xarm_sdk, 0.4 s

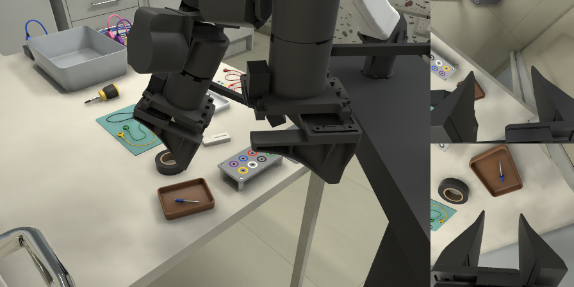R 473 17 119, 40 -7 -91, 19 98 1, 45. L 302 134 210, -1 -2 -100, -3 100 -2, 75. Camera 425 464 472, 1 -80 -60, -100 0 -2
right.set_servo_cartesian([473.5, 16.7, 118.8, 179.1, 24.0, 168.4])
right.set_gripper_position(515)
left.set_servo_cartesian([302.1, 133.6, 210.2, -178.8, -0.6, -178.4])
left.set_gripper_position(850)

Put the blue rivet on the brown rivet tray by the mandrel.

right.set_servo_cartesian([468.5, 13.8, 116.4, 180.2, 22.8, 168.9])
